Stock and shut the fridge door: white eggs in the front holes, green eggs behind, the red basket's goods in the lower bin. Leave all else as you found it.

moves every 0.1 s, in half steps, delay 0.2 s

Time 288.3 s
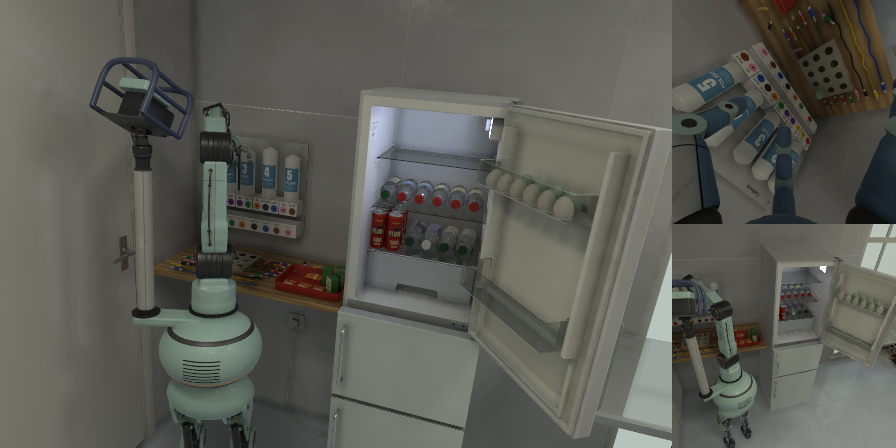C518 R404609754522585548404527497100t500446646i597556627m493504646e410570641

R467584555495506504500
R467586555497506503500
R467586555497506503500
R467586555495508504500
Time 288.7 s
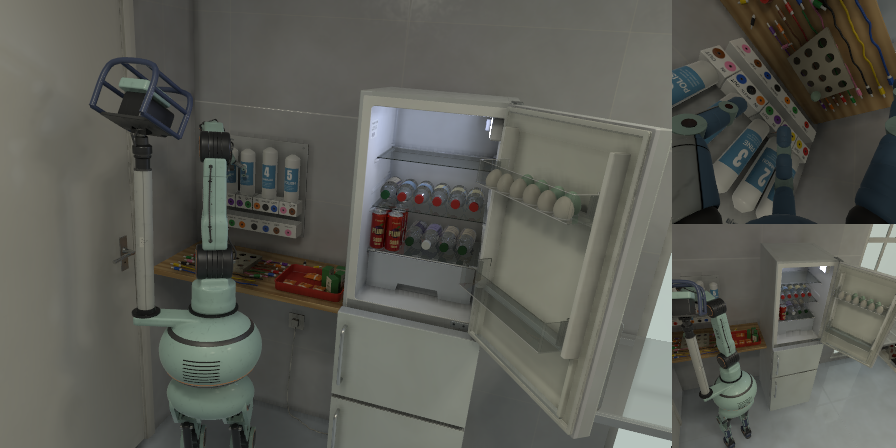C518 R397628766522587543403524502100t500446646i597556627m493504646e406572655

R467584555495508504500
R467586555497506503500
R468584553497506503500
R467586555496506506500
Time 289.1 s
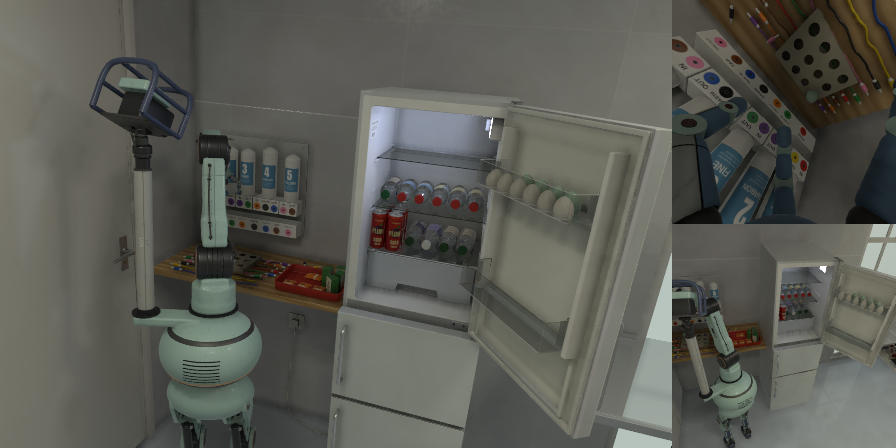C518 R389646778523589539403522507100t500446646i597556627m493504646e401578672

R467586555496506506500
R469586555497508503500
R467586555497508503500
R467588555495506504500
